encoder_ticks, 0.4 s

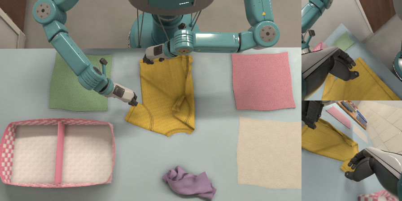R joints 75 49 -71 91 95 -56 -35, 549 -185 850, 1 3 -100, 37 93 4, 19, tips 15 31 124, 21 65 125, 4 65 125. L joints 82 18 -86 109 72 -60 2, 383 -66 856, -1 6 -100, -4 100 6, 20, tips 15 -29 125, 21 -64 126, 4 -64 125. Torso joints 241. Base. Camera 843 -85 2042, -23 0 -97, 0 100 0
2899,2601,1243,3080,3125,1412,1645,19,15,31,124,21,65,125,4,65,125,2984,2250,1068,3285,2866,1362,2073,20,15,-29,125,21,-64,126,4,-64,125,241,0,0,2048

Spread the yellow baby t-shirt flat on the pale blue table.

2889,2539,1255,2970,3136,1434,1599,21,16,29,125,21,65,125,4,65,125,2963,2178,1042,3220,2822,1401,2088,20,15,-29,125,21,-64,126,4,-64,125,240,0,0,2048
